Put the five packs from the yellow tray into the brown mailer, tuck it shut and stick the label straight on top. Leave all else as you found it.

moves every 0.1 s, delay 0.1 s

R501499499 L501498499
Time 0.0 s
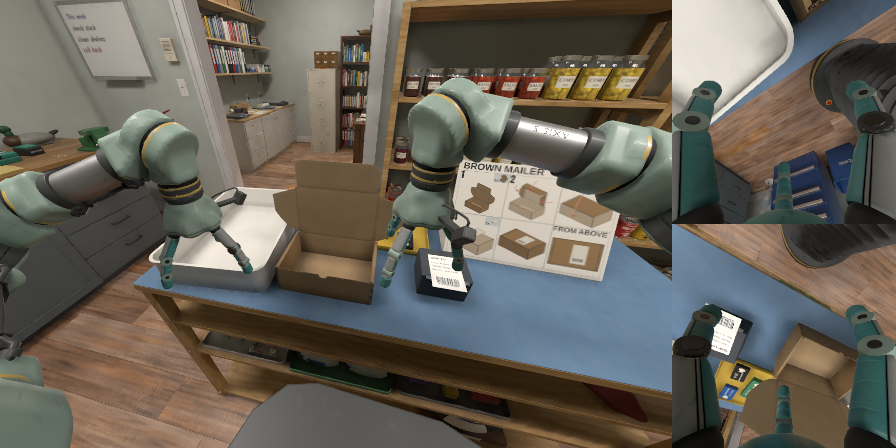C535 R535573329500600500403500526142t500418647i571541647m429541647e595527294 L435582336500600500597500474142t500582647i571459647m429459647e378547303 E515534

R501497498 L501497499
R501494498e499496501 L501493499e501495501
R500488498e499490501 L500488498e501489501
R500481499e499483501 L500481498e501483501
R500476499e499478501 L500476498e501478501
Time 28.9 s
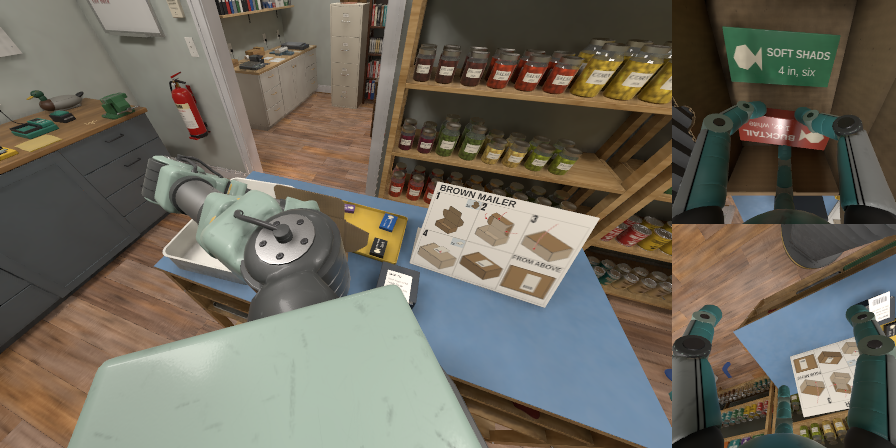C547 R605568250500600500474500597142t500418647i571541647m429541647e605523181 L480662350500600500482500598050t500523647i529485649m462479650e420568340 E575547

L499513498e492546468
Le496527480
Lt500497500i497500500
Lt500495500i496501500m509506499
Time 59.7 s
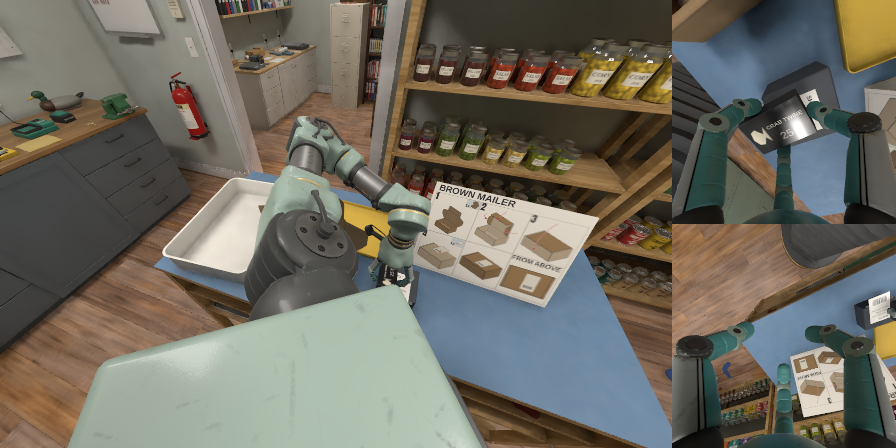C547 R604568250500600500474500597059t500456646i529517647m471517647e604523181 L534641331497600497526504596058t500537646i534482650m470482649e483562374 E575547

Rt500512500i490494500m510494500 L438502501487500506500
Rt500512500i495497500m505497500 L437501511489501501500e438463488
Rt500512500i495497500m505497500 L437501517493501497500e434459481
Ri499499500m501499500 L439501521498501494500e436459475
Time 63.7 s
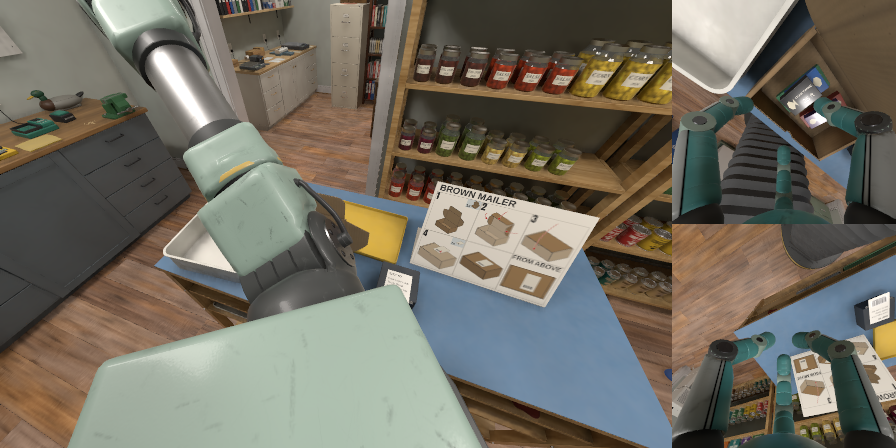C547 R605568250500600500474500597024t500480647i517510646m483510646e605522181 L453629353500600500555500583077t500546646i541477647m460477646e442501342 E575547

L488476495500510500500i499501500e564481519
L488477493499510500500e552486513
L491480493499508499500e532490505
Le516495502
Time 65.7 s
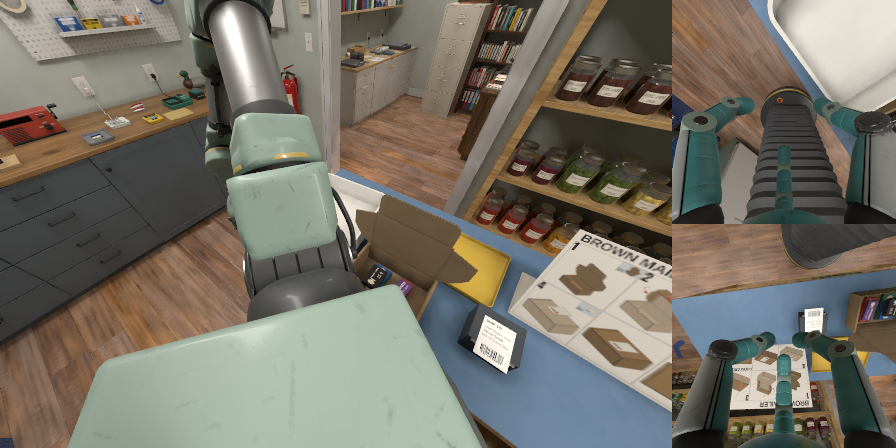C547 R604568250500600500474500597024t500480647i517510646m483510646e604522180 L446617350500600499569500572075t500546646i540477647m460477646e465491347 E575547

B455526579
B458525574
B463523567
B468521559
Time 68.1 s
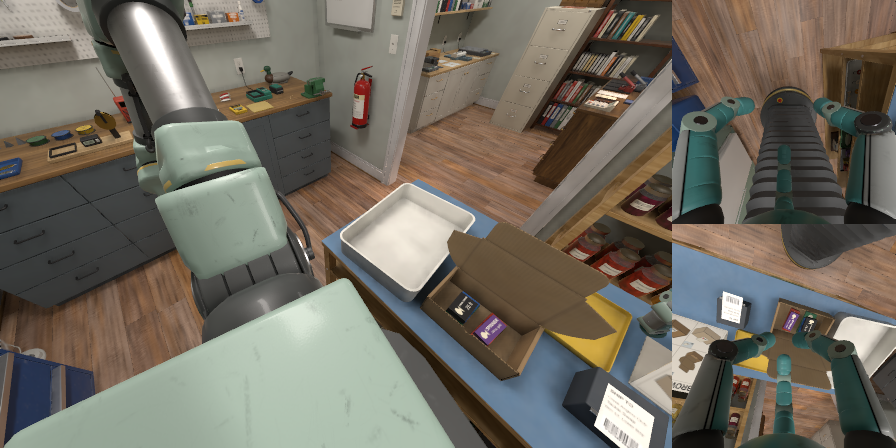C547 R595568278500600500448500586024t500480647i517510646m483510646e614522212 L415617332501600500547500588075t500546646i540477647m460477646e435491334 E559547

E354500
E370500
E398500
E434500
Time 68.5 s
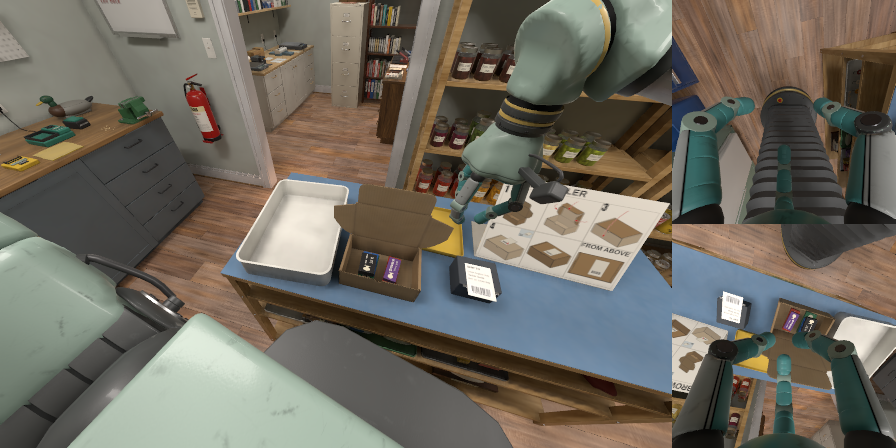C547 R551568324500600500409500541024t500480647i517510646m483510646e604522280 L373617266501600500489500599075t500546646i540477647m460477646e388491279 E524547

hold
hold
hold
hold
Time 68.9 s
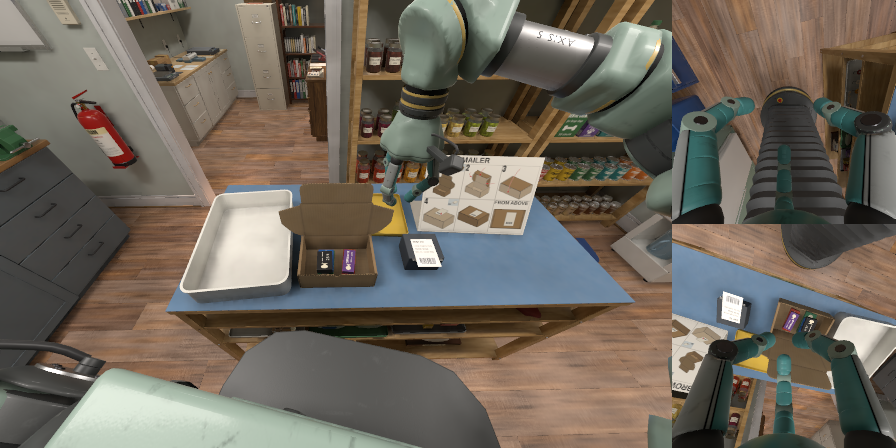C547 R529568333500600500402500520024t500480647i517510646m483510646e590522302 L368617237501600500467500594075t500546646i540477647m460477646e380491253 E511547

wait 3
R501502498e499504501 L501502499e500504503
R501509498e499510501 L501509499e500511503
R501519498e499520501 L501518499e499520502
R501527499e499527501 L501526499e498526497
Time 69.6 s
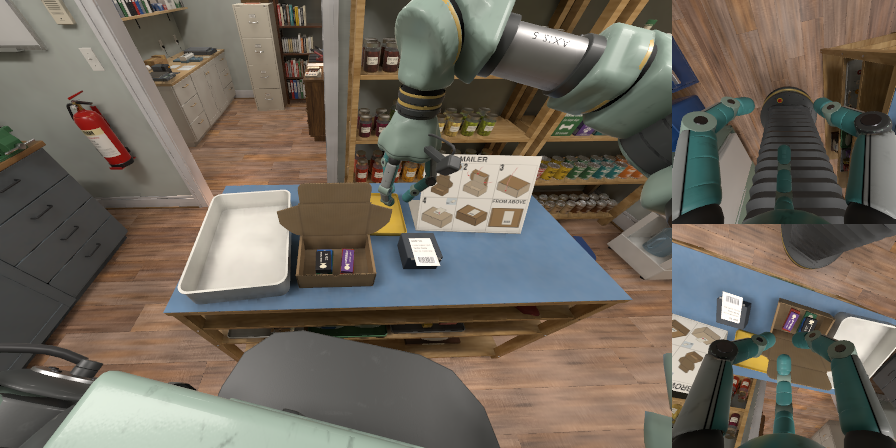C547 R528568333500600500402500519024t500480647i517510646m483510646e590523303 L368618236501600500466500594075t500546646i540477647m460477646e379491252 E511547

R501530499e499530502 L501530499e497529494
R501527499e499528501 L501528499e498528497
R501524498e499526501 L501525498e499526501
R501522498e499524500 L501522498e500524503
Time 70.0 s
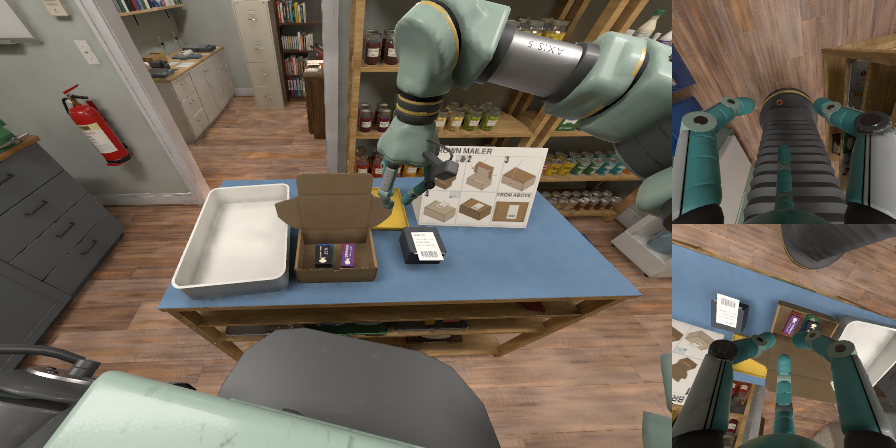C547 R528570333500600500402500519024t500480647i517510646m483510646e590524303 L368619237501600500466500594075t500546646i540477647m460477646e378492250 E511547

R501521499e499523500 L501521498e501523503
R501521499e498523500 L501521499e501523503
R501518499e498521500 L501518499e503522508
R501511498e498514499 L501511499e504516510
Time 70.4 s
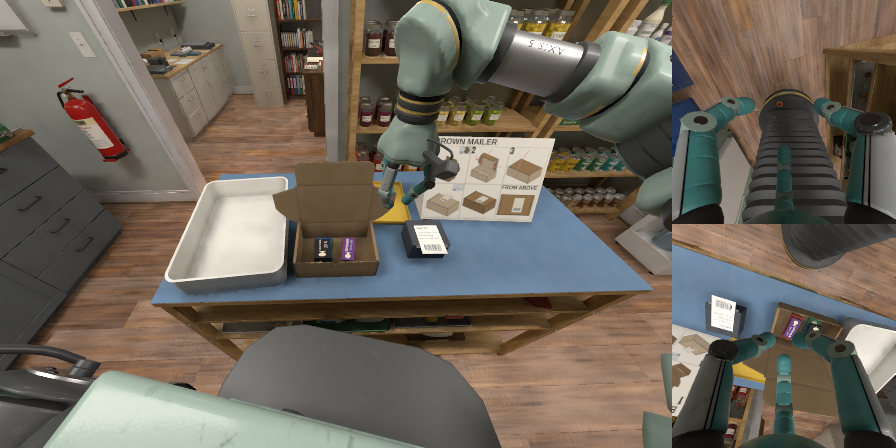C547 R528570333500600500402500519024t500480647i517510646m483510646e590524303 L368619236501600500466500594075t500546646i540477647m460477646e378492250 E511547

hold
hold
hold
hold
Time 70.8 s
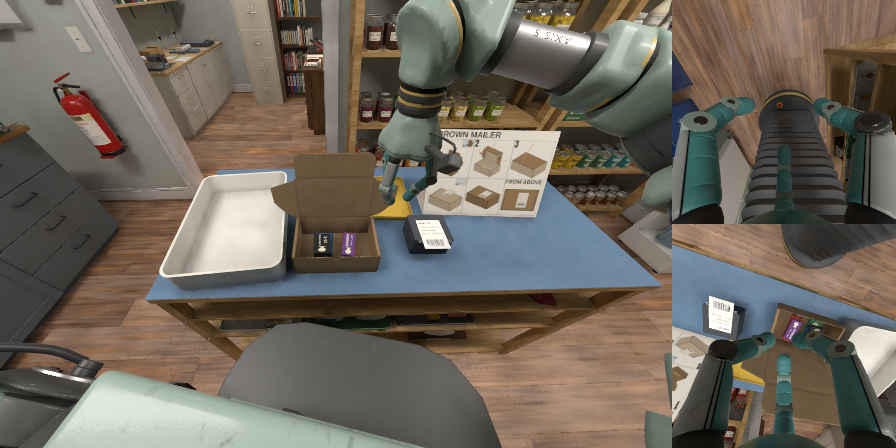C547 R528567333500600500402500519024t500480647i517510646m483510646e590522302 L368617236500600500466500594075t500546646i540477647m460477646e380491253 E511547

hold
R504505509500482500500 L507502520500501500500t500499500i498501500m501501500
R507510519500465500500 L514504542500503500500t500490500i491505500m509505500
R510514527500452500500 L520505559500504499500t500488500i490506500m510506500
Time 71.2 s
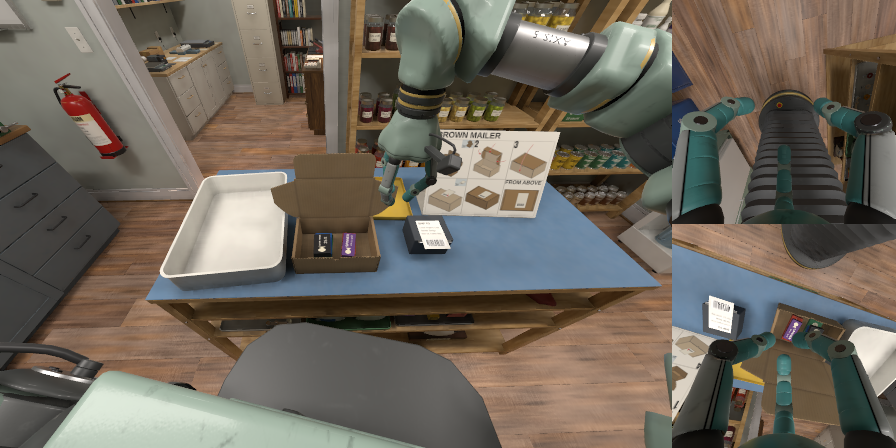C547 R528568334500600500401500515024t500480647i517510646m483510646e590522303 L368618238501600500467500594075t500546646i540477647m461478646e380491253 E511547

R511515529501450500500 L521504561500504499500t500488500i489506500m510506500
R512515529501449500500 L522503561500503499500t500488500i489506500m510506500
R511515528501449500500 L522501560500504499500t500488500i489506500m510506500e510501540
R511514526500449500500 L522499559500504500500t500488500i489506500m510506500e514501547
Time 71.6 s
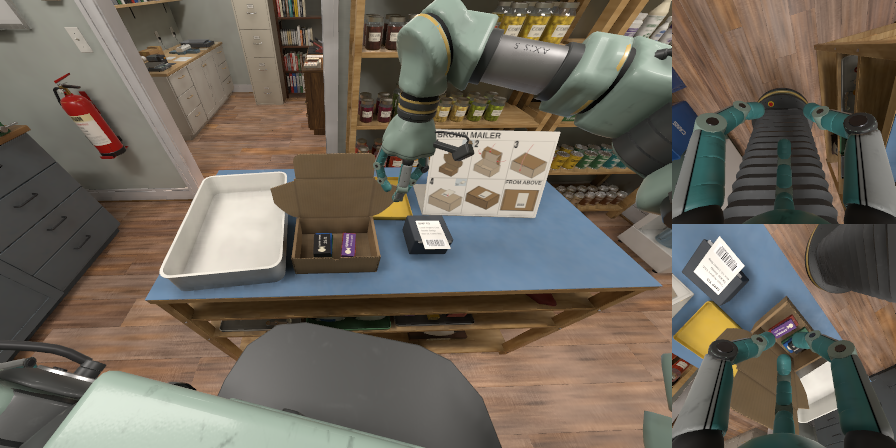C547 R532574344500600500410500456024t500480647i517510646m483510646e589522303 L375619259501600499471501596048t500532647i528484647m471484647e381490259 E511547

R510514527500449500500 L523498558500504500500t500498499i496502499m504502499e508502530
R511515528500449500500 L526495559501504501500t500494498i492505497m508504497e497505501
R511514527501449501500 L527491558502504501500t500499500i499501500m501500500e493506494
R510513526502449503500 L528487556502504501500t500495499i494503498m505503498
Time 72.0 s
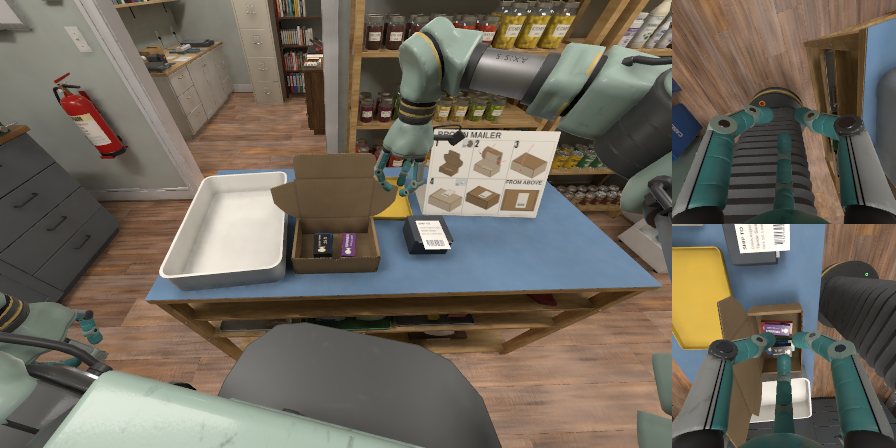C547 R535579354500600499453499412024t500480647i517510646m483510646e585524304 L383619281501600498476502597029t500523646i519489646m480489646e384491269 E511547

R511514527503449506500 L529483554501504500500t500493498i492505497m508505497
R512516528504449508500 L531479552501504500500t500501500i500500501m499500500
R513517529505449508500 L532475551501504500500t500498500i497501500m503501500e502503511
R512516528507449508500 L534470546501504500500t500504502i505497503m496498503e498505506
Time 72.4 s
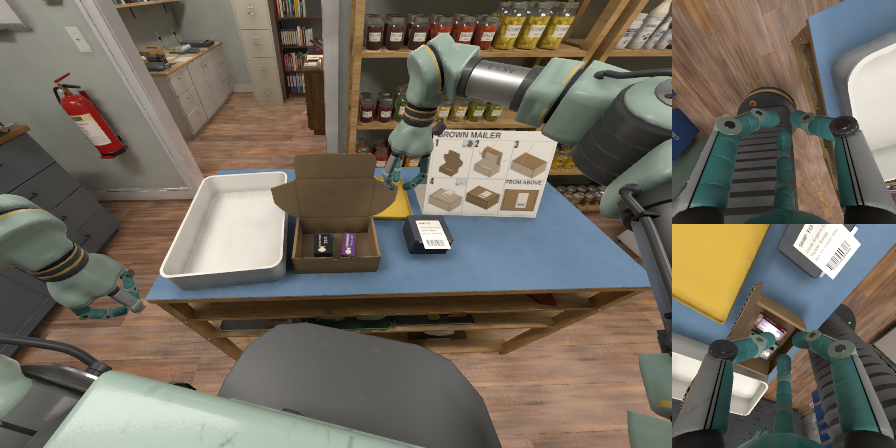C547 R539585365495600500514501401024t500480647i517510646m483510646e583528307 L393614301500600499480501598014t500516644i512493644m486492644e385491272 E511547

R511515528508449508500 L535466543501504500500t500499500i499501499m501500500e496506505
R510514527510449507500 L535465540501506500500t500502501i504498501m498499501e499506510
R511513526511452507500 L536466540500508499500m498499501e504506518
R508510517508467504500 L538470541500512499500e510505527
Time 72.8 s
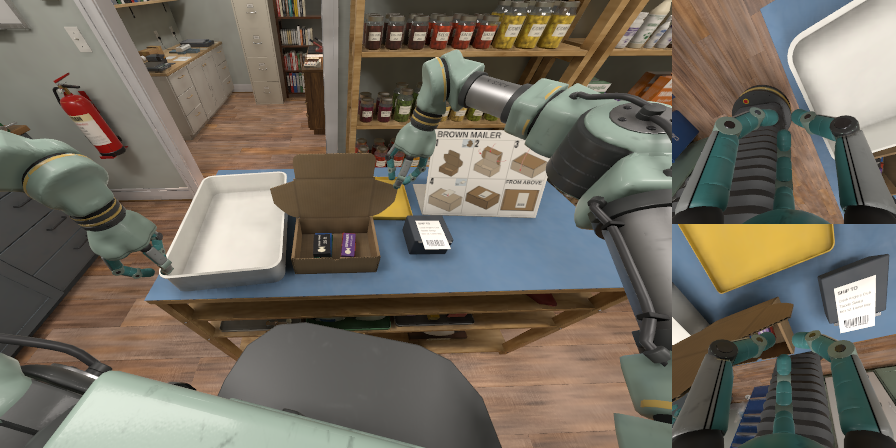C547 R542590375484599502569513429024t500480647i517510646m483510646e580534309 L405603317499600500486500599019t500518646i514492645m485491645e385492273 E511547

R505505508504483502500 L540474544500516499500m499499501e512508534
L541479545501520500500e516509540
L541484546501523499500e515515543
L541488547502526497500e517517543
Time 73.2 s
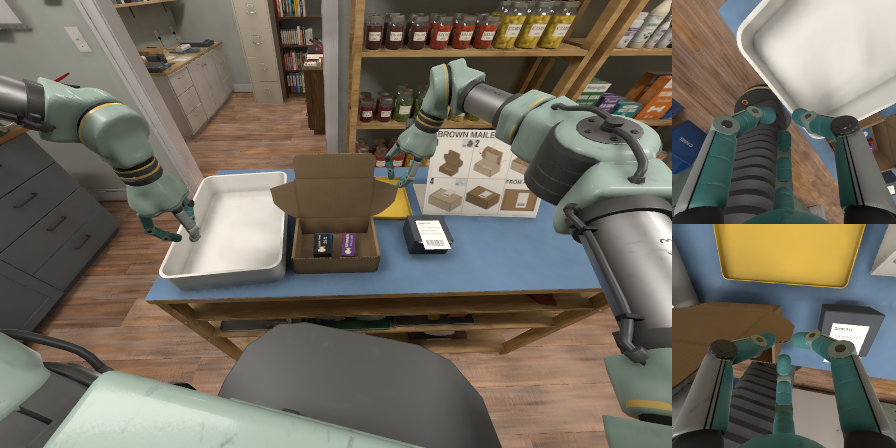C547 R544593380479598503586519453024t500480647i517510646m483510646e577538311 L418594333500600499504501600023t500520646i517490646m483490647e388494283 E511547

L541492548502528494500
L540496549504530492500
L540498550505532492500
L540501550506534492500
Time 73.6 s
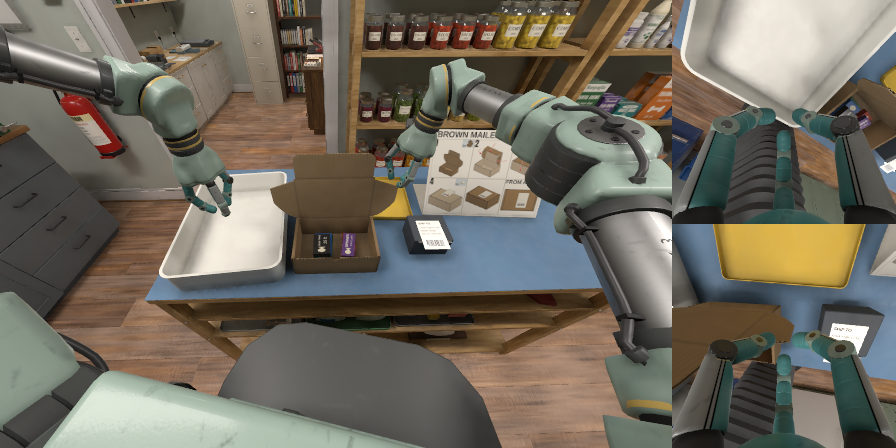C547 R544593380480598503586519453024t500480647i517510646m483510646e577537310 L433591351505600500537498593024t500520646i517490646m483490647e395499297 E511547

L540503550507534492500
L539505550508535492500
L536506548508533493500
L525505533506524495500
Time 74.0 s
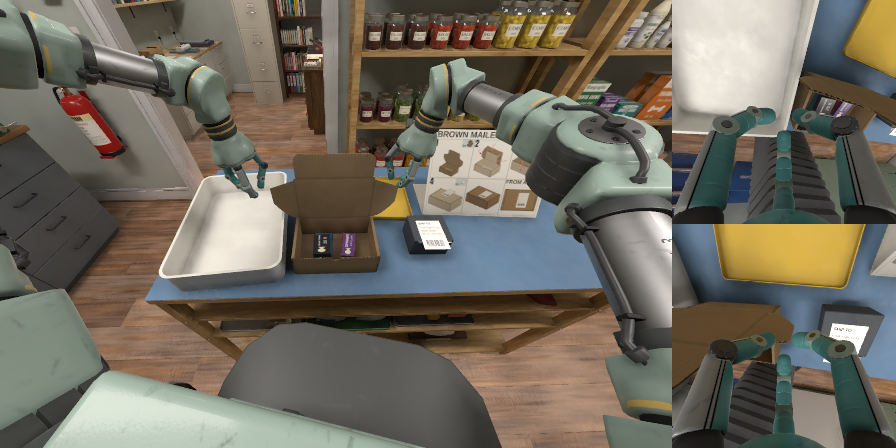C547 R544593380480598503586519453024t500480647i517510646m483510646e577537310 L447592369516599503571487569024t500520646i517490646m483490647e404507310 E511547

L513502515
L503499502
hold
hold
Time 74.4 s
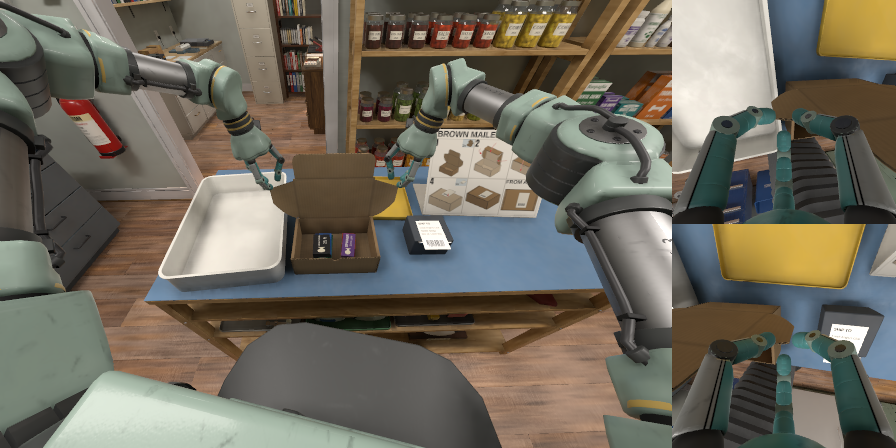C547 R544593380480598503586519453024t500480647i517510646m483510646e577537310 L454593377521598504583481552024t500520646i517490646m483490647e408512316 E511547

hold
hold
R501500497
L500499499
